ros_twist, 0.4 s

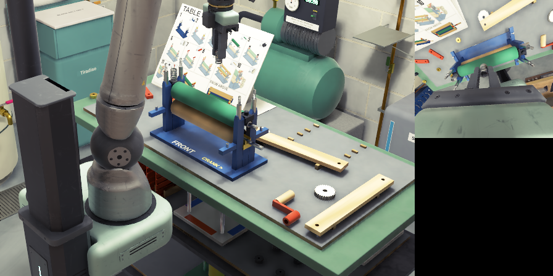R 455 98 294, 0 0 -100, -27 -96 0, 19. Base. Camera -645 -963 904, 62 61 -50, 71 -70 2

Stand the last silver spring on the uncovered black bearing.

twist: {linear: {x: -0.050, y: -0.223, z: -0.101}, angular: {x: 0.00, y: -0.01, z: -0.39}}
gripper: {position: 0.000}
cmd_vel: {linear: {x: 0.000, y: 0.000}, angular: {z: 0.000}}
